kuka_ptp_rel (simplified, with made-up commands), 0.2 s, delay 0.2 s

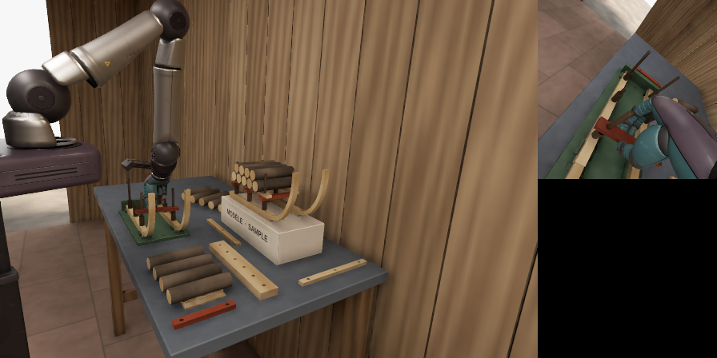R joints 16 55 11 124 -82 -28 1, 370 94 90, -2 2 -100, 32 95 1, 12, tips 14 34 124, 23 60 125, 6 61 125, -10 43 56, -22 42 51. Torso joints 847. Base. Camera -191 -846 465, 76 61 -24, 63 -77 4

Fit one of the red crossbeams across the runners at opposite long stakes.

PTP_REL {A1 0.00, A2 0.19, A3 -0.06, A4 -0.04, A5 0.22, A6 -0.06, A7 -0.32}
GRIP(0.0)
